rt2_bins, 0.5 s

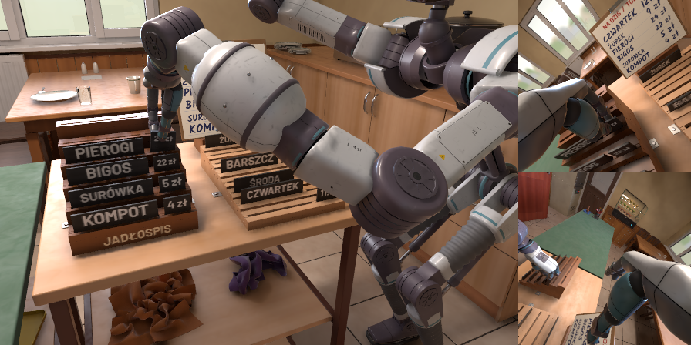R 722 -220 511, 0 0 -100, 100 0 0, 119, tips 21 -14 152, 30 130 154, 6 130 155. L 851 0 182, 15 -10 -98, -15 98 -12, 0, tips 21 -48 153, 34 -66 155, 9 -68 154. Base. Camera 889 829 454, -28 -86 -42, -95 30 1

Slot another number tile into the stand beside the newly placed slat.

0 128 128 128 128 128 128 0 128 128 128 128 128 128 128 128 128 133 128 120 124 151 128 254 128 128 128 128 128 128 128 128 128 128 128 128
